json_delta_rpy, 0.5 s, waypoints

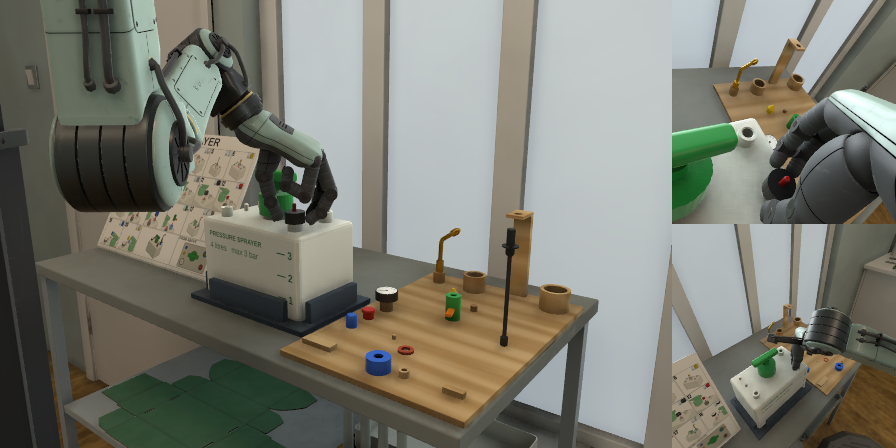R 169 428 183, -2 16 -99, 100 4 -1, 34, tips 18 28 149, 31 80 150, 8 82 150, -13 51 68. Base. Camera 301 -458 385, -7 97 -24, 100 7 -1

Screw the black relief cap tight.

{"arm": {"position": {"x": 0.3, "y": 0.3, "z": 0.5}, "rotation": {"roll": 0.4, "pitch": 0.1, "yaw": 39.5}, "grip": 0.29, "thumb": {"thumb_x": 1.0, "thumb_y": 2.0, "thumb_z": 0.0}, "index": {"index_x": 0.0, "index_y": 1.9, "index_z": 0.0}, "middle": {"middle_x": 0.0, "middle_y": 1.2, "middle_z": 0.0}, "ring": {"ring_x": 0.1, "ring_y": -3.1, "ring_z": 10.8}}}
